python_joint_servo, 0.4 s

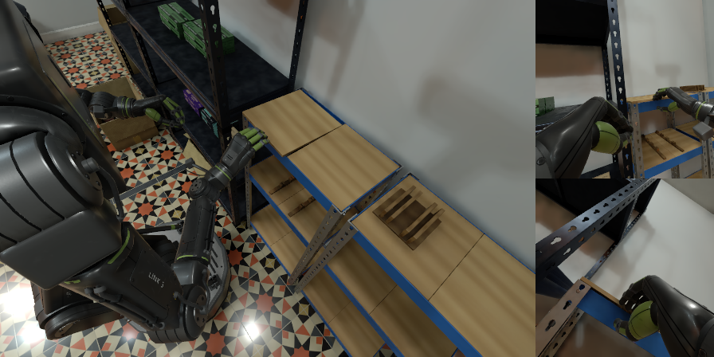R joints 2 24 -55 103 77 50 -66, 439 -45 295, 93 17 -34, 33 6 94, 23, tips 15 26 124, 21 65 125, 4 63 123, -12 63 120, -28 70 109. L joints -46 43 -8 129 18 11 37, 280 153 286, 45 -67 -59, -79 1 -61, 0, tips 15 -42 123, 22 -51 125, 4 -49 125, -12 -51 122, -28 -53 110. Torso joints 466. Base. Camera 140 -452 828, 37 42 -83, 80 -60 5
right.servo_j([0.036, 0.426, -0.957, 1.790, 1.344, 0.874, -1.151])
right.gripper.move(0.023)
right.move_thumb(0.015, 0.026, 0.124)
right.move_index(0.021, 0.065, 0.125)
right.move_middle(0.004, 0.063, 0.123)
right.move_ring(-0.012, 0.063, 0.120)
right.move_little(-0.028, 0.070, 0.109)
left.servo_j([-0.808, 0.757, -0.140, 2.248, 0.313, 0.194, 0.644])
left.gripper.move(0.000)
left.move_thumb(0.015, -0.042, 0.123)
left.move_index(0.022, -0.051, 0.125)
left.move_middle(0.004, -0.049, 0.125)
left.move_ring(-0.012, -0.051, 0.122)
left.move_little(-0.028, -0.053, 0.110)
torso.move(0.466)
base.move(0.000, 0.000, 0.000)

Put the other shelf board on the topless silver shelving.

right.servo_j([0.011, 0.442, -0.945, 1.840, 1.364, 0.865, -1.187])
right.gripper.move(0.030)
right.move_thumb(0.015, 0.025, 0.124)
right.move_index(0.021, 0.068, 0.126)
right.move_middle(0.004, 0.072, 0.128)
right.move_ring(-0.013, 0.071, 0.122)
right.move_little(-0.027, 0.069, 0.109)
left.servo_j([-0.823, 0.756, -0.134, 2.253, 0.310, 0.204, 0.640])
left.move_thumb(0.015, -0.044, 0.122)
left.move_index(0.022, -0.049, 0.125)
base.move(0.001, 0.000, 0.000)
